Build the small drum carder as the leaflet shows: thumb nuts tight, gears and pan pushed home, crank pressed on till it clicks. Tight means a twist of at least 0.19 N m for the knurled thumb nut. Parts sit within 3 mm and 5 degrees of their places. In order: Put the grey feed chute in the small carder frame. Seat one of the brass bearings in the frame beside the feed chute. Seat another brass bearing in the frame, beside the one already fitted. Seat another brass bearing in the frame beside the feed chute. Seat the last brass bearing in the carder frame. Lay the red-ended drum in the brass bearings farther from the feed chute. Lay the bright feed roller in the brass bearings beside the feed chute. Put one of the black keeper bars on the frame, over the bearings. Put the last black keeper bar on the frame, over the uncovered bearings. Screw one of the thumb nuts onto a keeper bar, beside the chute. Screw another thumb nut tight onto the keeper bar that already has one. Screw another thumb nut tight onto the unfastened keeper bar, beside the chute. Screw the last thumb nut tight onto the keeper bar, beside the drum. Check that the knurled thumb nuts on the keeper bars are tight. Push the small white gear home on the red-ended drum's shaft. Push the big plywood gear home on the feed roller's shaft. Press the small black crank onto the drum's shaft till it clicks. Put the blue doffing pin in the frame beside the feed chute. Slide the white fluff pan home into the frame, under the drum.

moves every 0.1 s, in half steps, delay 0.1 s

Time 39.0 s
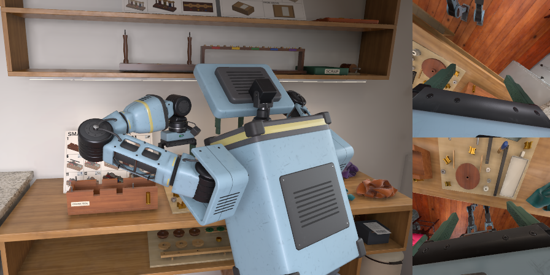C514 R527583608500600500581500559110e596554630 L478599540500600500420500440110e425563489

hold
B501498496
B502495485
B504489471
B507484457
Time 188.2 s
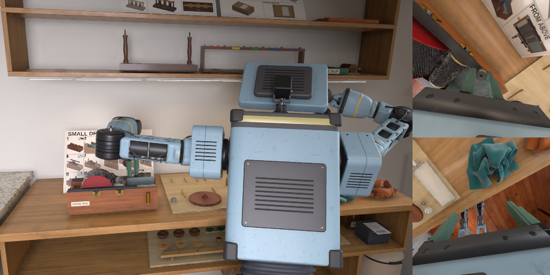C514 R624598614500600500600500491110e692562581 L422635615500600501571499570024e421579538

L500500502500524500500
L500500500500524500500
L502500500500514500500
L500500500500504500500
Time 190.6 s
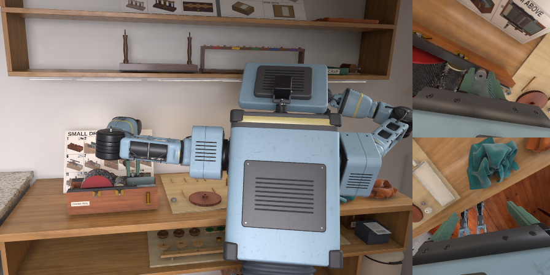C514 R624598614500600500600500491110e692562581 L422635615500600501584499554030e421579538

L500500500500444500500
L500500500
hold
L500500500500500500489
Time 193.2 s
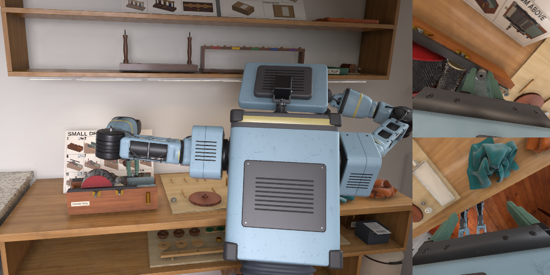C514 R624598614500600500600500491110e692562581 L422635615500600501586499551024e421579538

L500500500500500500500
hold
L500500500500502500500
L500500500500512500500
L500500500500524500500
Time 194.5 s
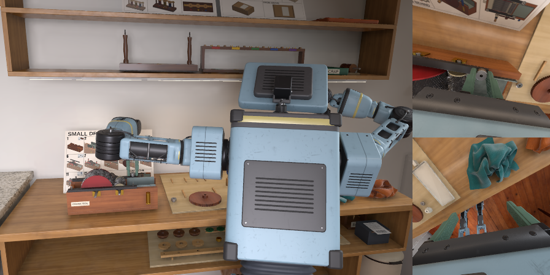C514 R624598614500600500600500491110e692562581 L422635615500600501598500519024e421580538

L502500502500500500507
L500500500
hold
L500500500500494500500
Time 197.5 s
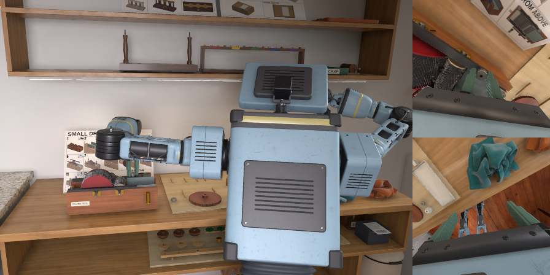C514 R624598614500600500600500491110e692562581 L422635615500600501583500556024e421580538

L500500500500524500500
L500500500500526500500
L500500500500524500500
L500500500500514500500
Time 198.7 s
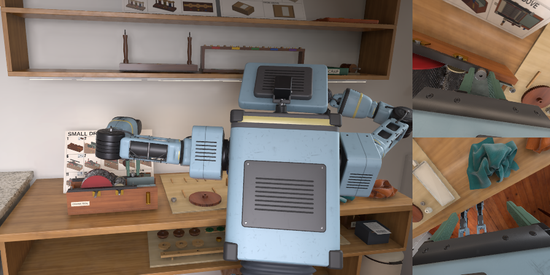C514 R624598614500600500600500491110e692562581 L422635615500600501593500537031e421579538

L500500500500444500500e499504504
L500500500500432500500
L498500500500434498500
L498500500500458500500
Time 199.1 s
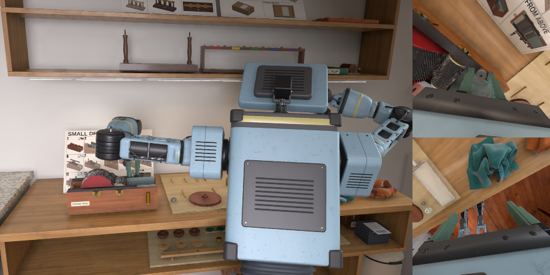C514 R624598614500600500600500491110e692562581 L422635615500600501571499571031e421580538

hold
hold
L500500500500500500489
hold
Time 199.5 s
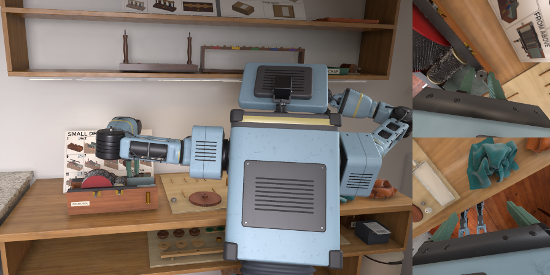C514 R624598614500600500600500491110e692562581 L422635615499600501561499579031e421579538

hold
hold
L500500500500502500500
L500500500500504500495
hold
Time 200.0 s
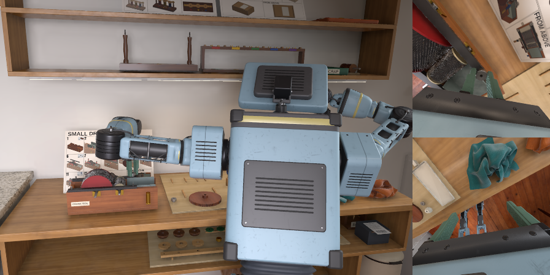C514 R624598614500600500600500491110e692562581 L422635615500600501562499579024e421579538

hold
L500500500500514500490
L500500500500528500500
L500500500500532500500
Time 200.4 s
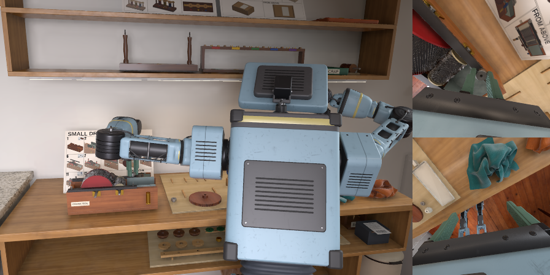C514 R624598614500600500600500491110e692562581 L422635615500600501567500574024e421579538

L500500500500528500500
L500500500500518500500
hold
hold
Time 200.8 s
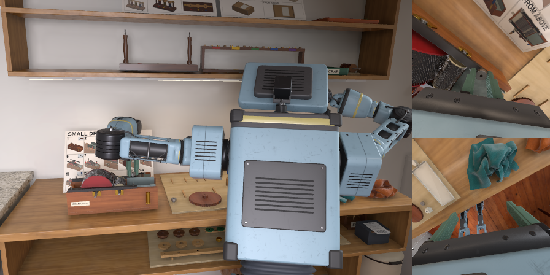C514 R624598614500600500600500491110e692562581 L422635615500600501579500562024e421579538

L500500500500500500514
L500500500500500500508
hold
hold
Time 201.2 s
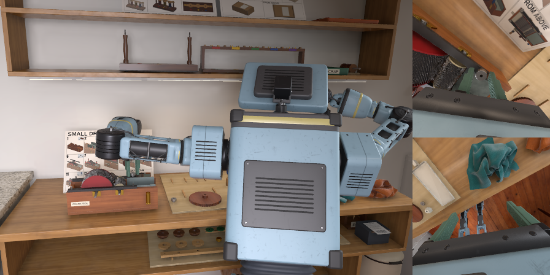C514 R624598614500600500600500491110e692562581 L422635615500600501579500562033e421579538

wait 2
L504478503500496500500
L511456508500488500500
L534446524500474500500
L558448542500462500500
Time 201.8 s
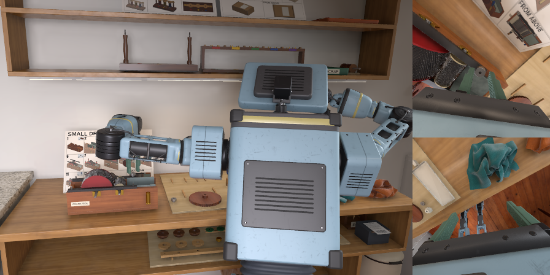C514 R624598614500600500600500491110e692562581 L423630616500600501576500565032e421579539

L576464556500454500500
L583482561498452500500
L590496564498452500500
L592506565500452500505
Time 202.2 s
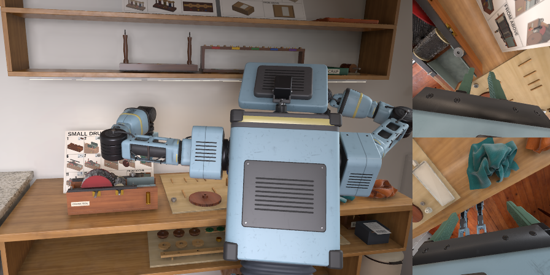C514 R624598614500600500600500491110e692562581 L438622627499600501551500586032e421584554

L596514565500452500500e524526594
L598518568500450500500e534524597
L600520566502450500500
L601524564500450500500
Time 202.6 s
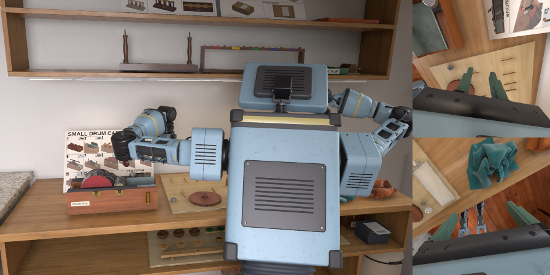C514 R624598614500600501600500491110e692562581 L459624641499600500517500599037e427591575

L601524562500450498500
L601524560502450498500
L602524558502450500500
L604524559500450500500
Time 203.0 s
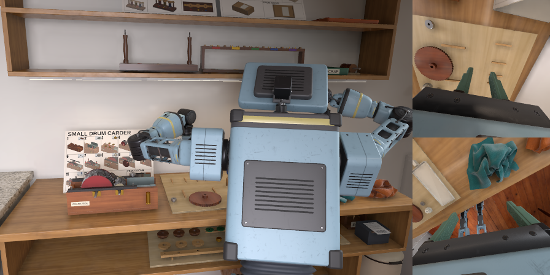C514 R624598614500600500600500491110e692562581 L481629655500600500479500598037e439596595

L604524555500450500500e575498570
L605522553502450500500e575486562
L605520553502448500500
L605522551502448500500
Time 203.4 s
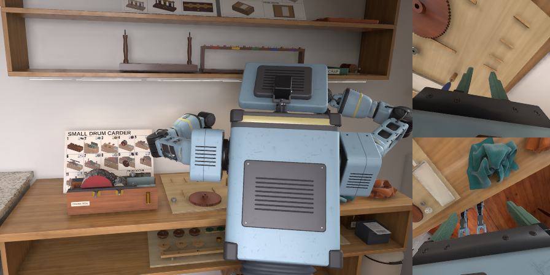C514 R624598614500600501600500491110e692562581 L504634668499600500444500583037e456597611

L607524551502448498500
L607526549502446498500
L608528547502444500500
L606532547502444500500
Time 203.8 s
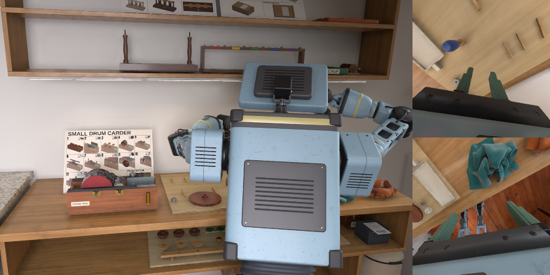C514 R624598614500600500600500491110e692562581 L527639679500600500416500554037e478599622

L598538543502446500500
L585544535502448500500
L561546525502458498500
L532542516502470498500
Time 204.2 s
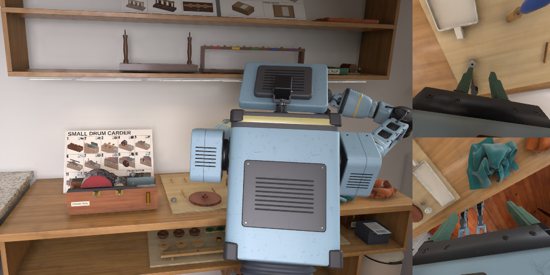C514 R624598614500600500600500491110e692562581 L549647688499600499401499516037e505600626

L513528508502484498500
L504512503
L500502502500498500500
hold
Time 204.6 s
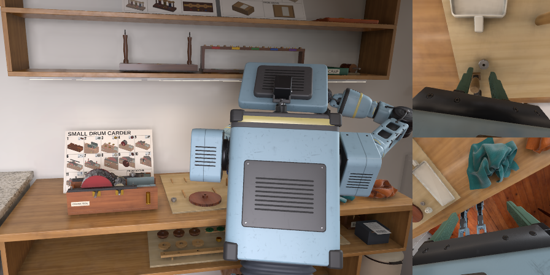C514 R624598614500600500600500491110e692562581 L554653690500600500400500502037e512602626

L500500500
hold
hold
hold
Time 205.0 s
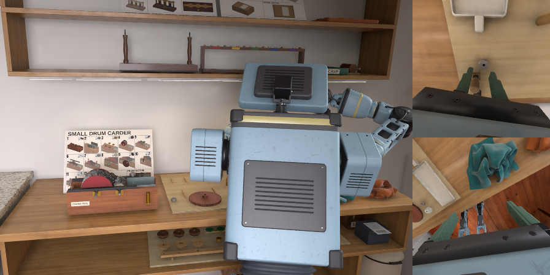C514 R624598614500600500600500491110e692562581 L554654690500600500400500501037e512602625

L497488491e479494503
L496480485
L495492483
L497510483
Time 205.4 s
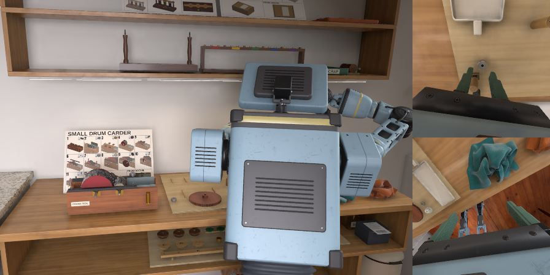C514 R624598614500600500600500491110e692562581 L553651688500600500400500501037e509601626

L500514490
L501508496
hold
hold
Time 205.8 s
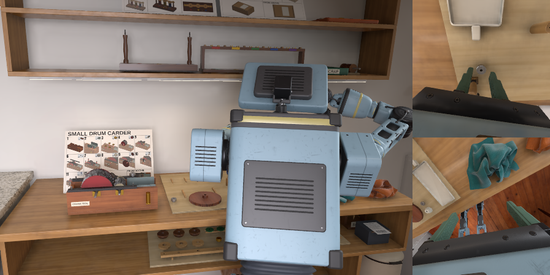C514 R624598614500600500600500491110e692562581 L553653686500600500400500501037e506603626

hold
L500514500500500498500
L502528498
L500534498
L500528500
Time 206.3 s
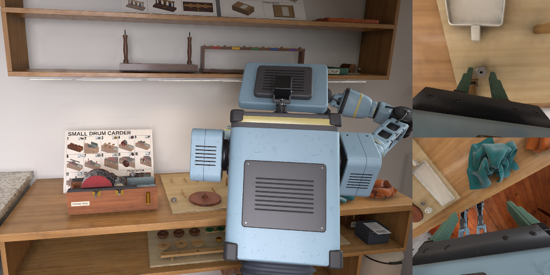C514 R624598614500600500600500491110e692562581 L553656686501600500400501501037e505605625

L500518500
hold
hold
L500500500500500500463
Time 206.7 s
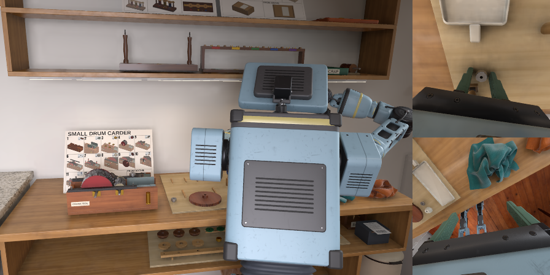C514 R624598614500600500600500491110e692562581 L553660686500600500400500501037e506607625

hold
hold
hold
hold
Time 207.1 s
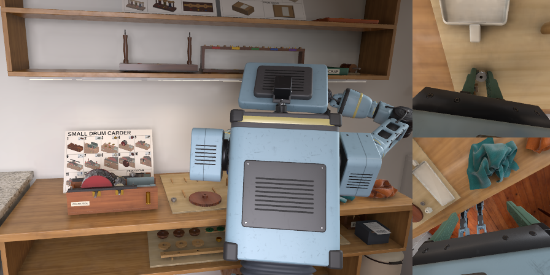C514 R624598614500600500600500491110e692562581 L553660686500600500400500501023e506607625

hold
L496476499500496500500
L489452496500488500500
L466436488500476500500
L439432477500464500500
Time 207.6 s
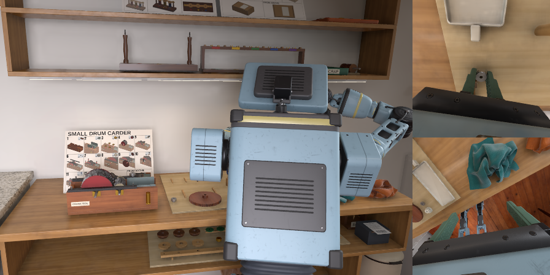C514 R624598614500600500600500491110e692562581 L552655686500600500400500497023e504605625

L414434471500456500500e402484491
L399442464498454500500e393486484
L393450461498452500500e395490474
L391458461498452500500e396478468
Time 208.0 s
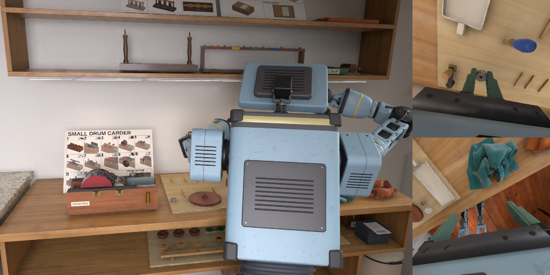C514 R624598614500600500600500491110e692562581 L535641679500600501406501467023e484602623

L389460462498452500500e399472462
L387464460498452500500e400468454
L387466460498452500500e406468447
L387468460498450500500
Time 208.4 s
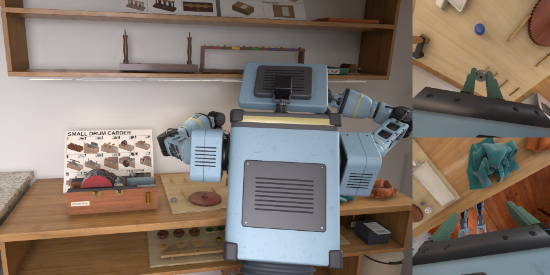C514 R624598614500600500600500491110e692562581 L511632671500600501423501436023e461597615

L385470460498450500500
L385474462498450502500
L385476462498448502500
L385476460500446500500
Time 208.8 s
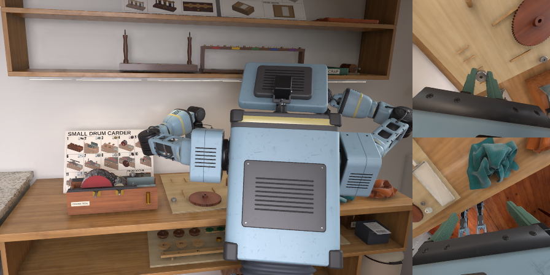C514 R624598614500600500600500491110e692562581 L486626662500600500453500412023e444593602

L387478460500448500500
L386482458500448500500e451482429
L386486456498446502500e458484428
L388486456500446502500e464484429
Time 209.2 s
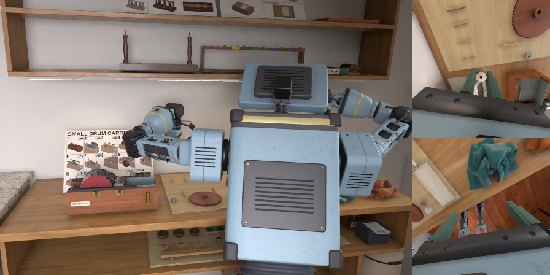C514 R624598614500600500600500491110e692562581 L461621653500600500492500400023e432590586

L386488454500446500500
L387492452500446500500
L387492450500446502500
L391494449500448502500
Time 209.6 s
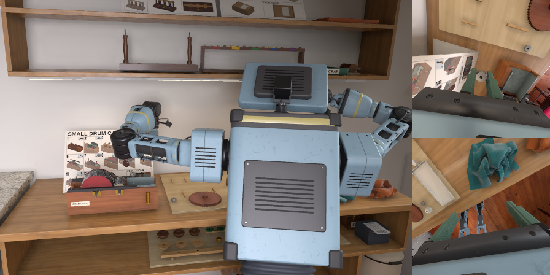C514 R624598614500600500600500491110e692562581 L439619644501600500528500404023e425588570

L390496444500448500500
L390498444500448500500
L392500443500448502500
L394500443500450502500
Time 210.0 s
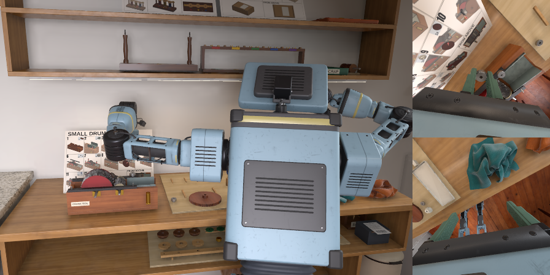C514 R624598614500600500600500491110e692562581 L412618630501600500567500426023e421585558

L393502441500450502500
L395506439500450502500
L395512437500452502500
L397516440500452502500
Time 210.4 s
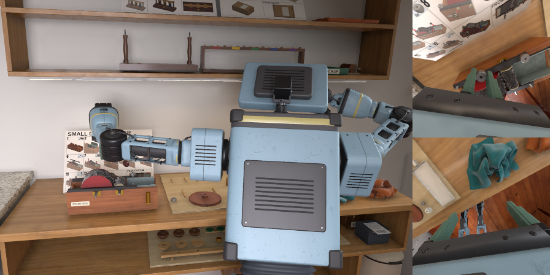C514 R624598614500600500600500491110e692562581 L389619617501600500590500457023e421584551

L404522443500456502500
L417528449500462502500
L443534466500474502500
L469534482500486502500
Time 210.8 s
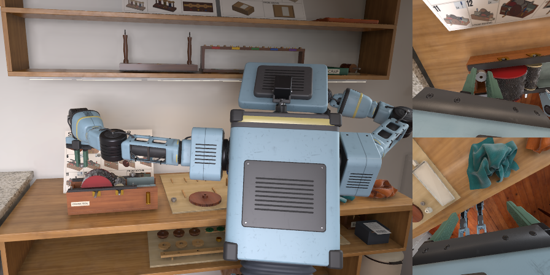C514 R624598614500600501600500491110e692562581 L370623606501600500599499486023e421584551

L487524494
L496512499500498500500
hold
L502502502
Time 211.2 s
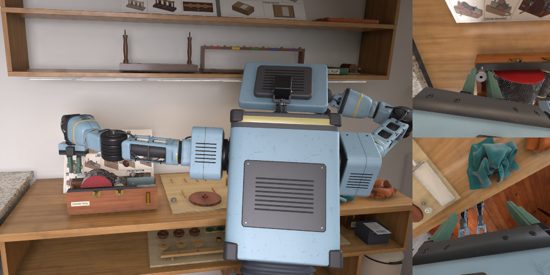C514 R624598614500600500600500491110e692562581 L363629602500600500600500497023e421584552

L502502500
hold
L500500500
hold
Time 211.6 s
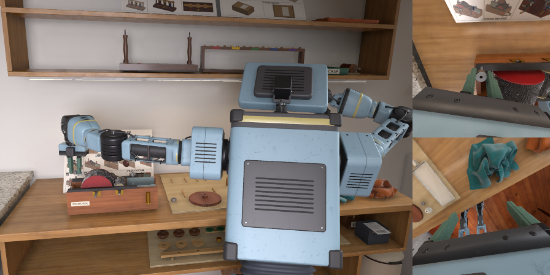C514 R624598614500600500600500491110e692562581 L364630602500600500600500497023e421584551

hold
L500502502
L502506502
L502508502
L500508502
L502510502
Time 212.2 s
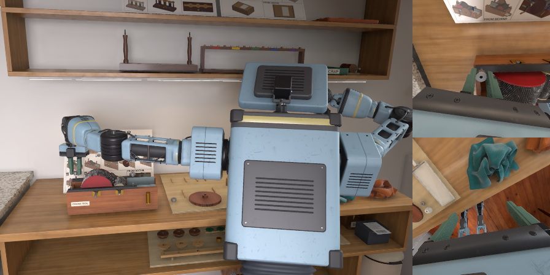C514 R624598614500600500600500491110e692562581 L364631602500600500600500497023e421584552

L502510502
L500508500
L500508500
L500512500
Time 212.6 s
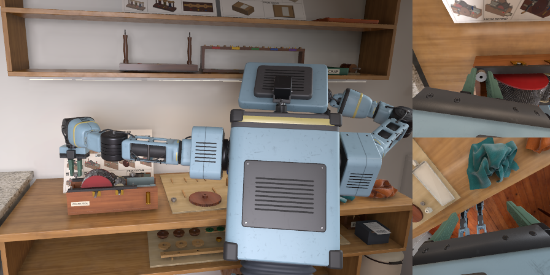C514 R624598614500600500600500491110e692562581 L364633603500600500600500497023e421585552

L500510500
L500508500
L500510500
L500500500
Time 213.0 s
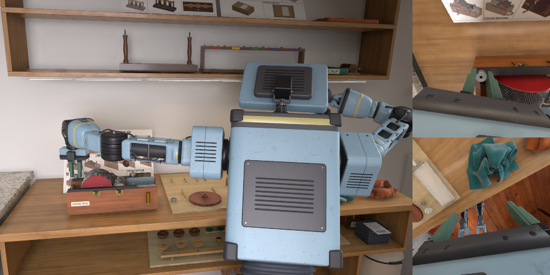C514 R625598614500600501600500491110e692562581 L364634603500600500600500497023e421585551

hold
hold
hold
hold
hold
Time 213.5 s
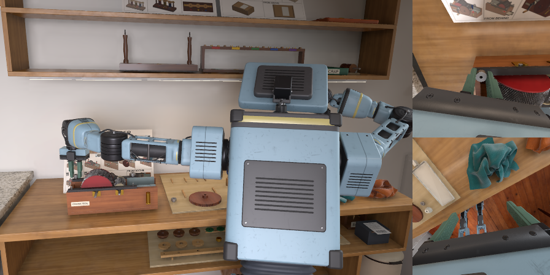C514 R624598614500600500600500491110e692562581 L364634603500600500600500497023e421585551

L502500500500546500500
L502500500500594498500
L502500500498610498500
L502500498498608498500
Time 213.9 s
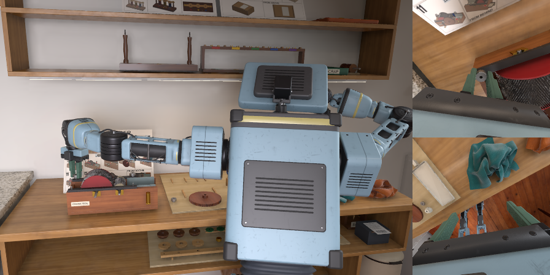C514 R624598614500600500600500491110e692562581 L364634603500600500589500454023e421584551

L502500498498610498500
L502500498498610498500
L502500498498610498500
L502500498498608498500
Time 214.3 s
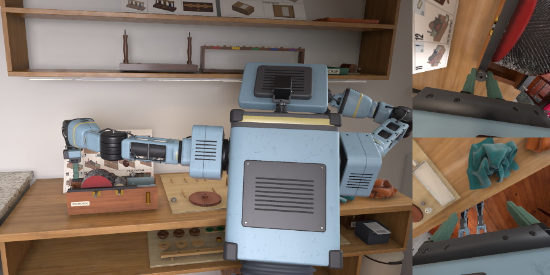C514 R624598614500600500600500491110e692562581 L364634602500600500526500403023e421584551

L500500498498610498500
L500500498498610498500
L500500498498610500500
L500500498498610500500
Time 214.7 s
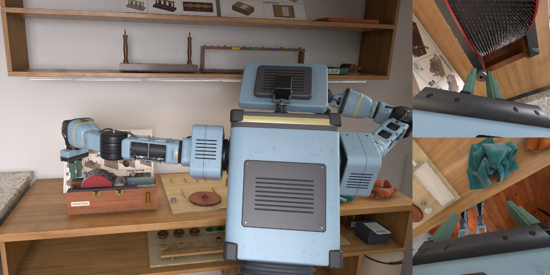C514 R624598614500600500600500491110e692562581 L364634602500600500446500416023e421584550

L500500498498610498500
L498500498498610498500e502508498
L498500498498608500500
L498500498498608500500
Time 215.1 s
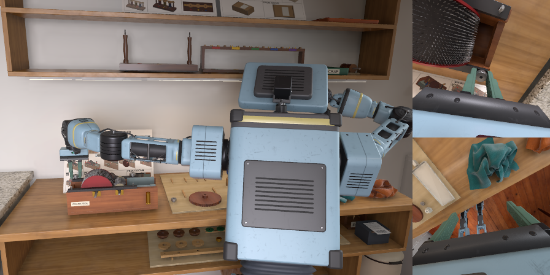C514 R624598614500600500600500491110e692562581 L364634602500600500401500483023e421584550

L498500498498610498500
L498500500498608498500
L498500500498608498500
L498500500500610498500
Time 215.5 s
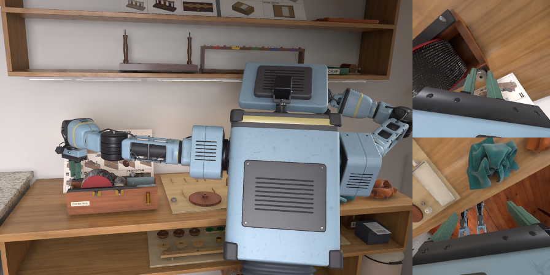C514 R624598614500600500600500491110e692562581 L364634602500600500415500553023e421584551

L498500500500610500500
L498500500500610500500
L500500502498610498500
L500500502498602500500
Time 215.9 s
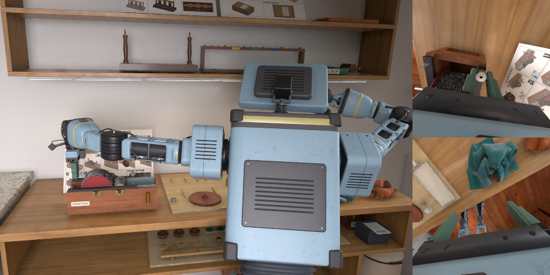C514 R624598614500600500600500491110e692562581 L363634602500600501492500600023e421584551

L500500500500564500500
hold
hold
hold
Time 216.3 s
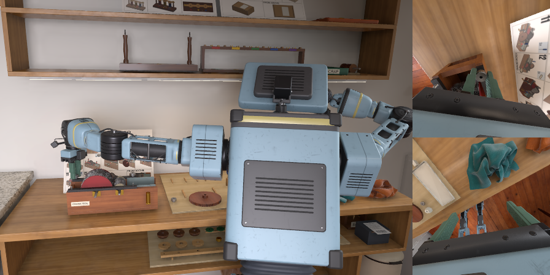C514 R624598614500600500600500491110e692562581 L363634602500600500530500595023e421584551

hold
L500500500500500500514
L500500500500500500508
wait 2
L500500500500494500500
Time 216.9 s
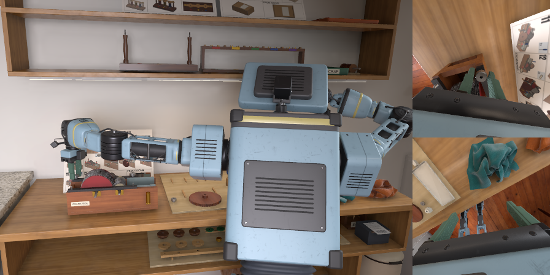C514 R624598614500600500600500491110e692562581 L363634602500600500530500595031e421584551

L500500500500456500500
L500500500500414502500
L500500500500396502500
L500500500502392500500
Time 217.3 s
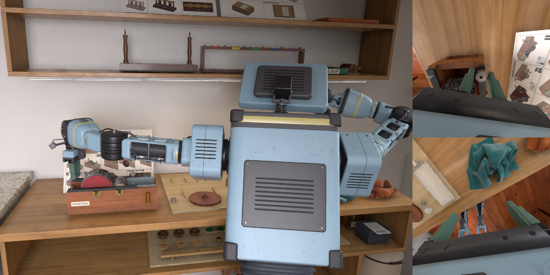C514 R624598614500600500600500491110e692562581 L363634602500600500508500600031e421584551

L500500500502392500500
L500500500500392500500
L500500500500392500500e498506502
L500500500500394500500
